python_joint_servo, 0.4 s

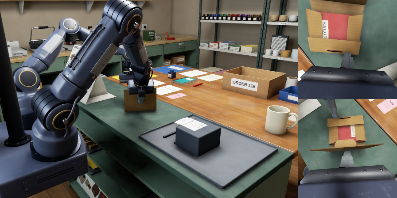R joints -5 37 14 104 -16 23 -34, 504 -19 71, 26 43 -86, 86 -52 0, 0. L joints 9 51 24 75 -36 66 -95, 560 153 39, -6 -10 -99, -86 51 0, 0. Torso joints 452. Base. Camera -141 -934 481, 57 75 -34, 79 -61 -2
right.servo_j([-0.081, 0.654, 0.238, 1.822, -0.271, 0.405, -0.592])
right.gripper.move(0.000)
left.servo_j([0.153, 0.896, 0.421, 1.315, -0.628, 1.160, -1.654])
left.gripper.move(0.000)
torso.move(0.452)
base.move(0.000, 0.000, 0.000)

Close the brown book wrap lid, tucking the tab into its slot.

right.servo_j([-0.073, 0.674, 0.232, 1.829, -0.278, 0.379, -0.598])
left.servo_j([0.154, 0.905, 0.416, 1.319, -0.633, 1.150, -1.651])
